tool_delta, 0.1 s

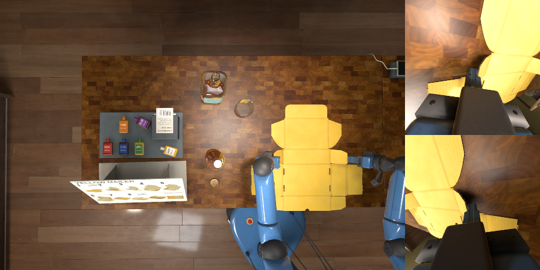R 699 1139 -94, -42 91 5, 91 42 0, 0. L 336 1137 -96, 42 91 5, 91 -42 0, 0. Base. Camera 1175, 1 100 2, 100 -1 0

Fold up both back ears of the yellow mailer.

R500473498511500501501 L500527498489500499501 B500500500
